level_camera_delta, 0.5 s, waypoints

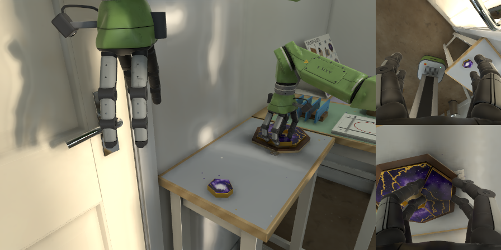R 286 394 771, 0 100 0, -79 0 -62, 48, tips 19 -32 146, 18 32 146, -18 33 147, -18 -33 146. L -76 140 356, 0 100 0, 2 0 100, 126, tips 18 74 147, 18 -74 147, -18 -74 147, -18 74 147. Base. Camera 432, -1 41 91, 100 2 0

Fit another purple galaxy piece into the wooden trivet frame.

R500500501500499500502t500498500i500501500m500501500r500499500 L500500500 B500500500
